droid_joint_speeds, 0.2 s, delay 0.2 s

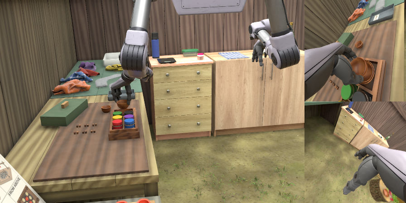R joints -9 16 120 11 -74 9, 430 -330 245, 0 0 -100, 100 0 0, 96, tips 15 -12 123, 26 105 124, 5 106 125, -16 106 122, -40 102 103. L joints -39 9 111 -30 -55 73, 224 388 117, 0 1 -100, -62 -79 0, 57, tips 15 -12 124, 24 -84 125, 5 -84 125, -12 -43 55, -28 -40 51. Torso joints 661. Base. Camera -1271 166 600, 95 5 -31, 3 -100 -5

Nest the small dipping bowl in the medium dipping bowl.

[0.00, 0.00, 0.00, 0.00, 0.00, 0.00, 0.00, 0.000, 0.000, 0.000, 0.000, 0.000, 0.000, 0.000, 0.000, 0.000, 0.000, 0.000, 0.000, 0.000, 0.000, 0.000, 0.06, -0.01, -0.20, -0.02, 0.10, 0.05, 0.56, 0.000, 0.000, 0.000, 0.000, 0.000, 0.000, 0.000, 0.000, 0.000, 0.000, 0.000, 0.000, 0.000, 0.000, 0.000, 0.000, 0.000, 0.000, 0.00]
